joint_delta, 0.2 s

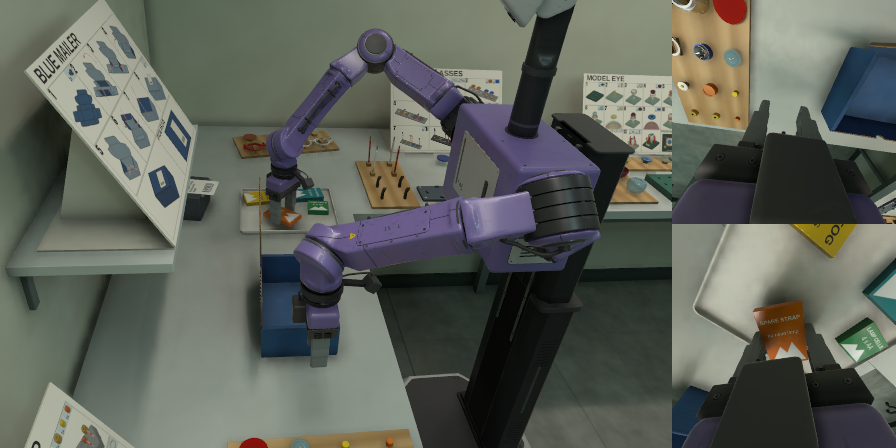R joints 126 35 23 97 -42 -57 86, 521 -288 854, 0 -1 -100, -64 -77 0, 56. L joints 143 43 21 102 -35 -73 46, 505 320 958, -1 0 -100, -1 -100 0, 41. Torso joints 736. Base. Camera 626 987 1661, -17 -82 -54, -99 15 8

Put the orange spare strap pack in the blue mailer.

R565497537538537423476494 L499501500499500500499500 B500500500
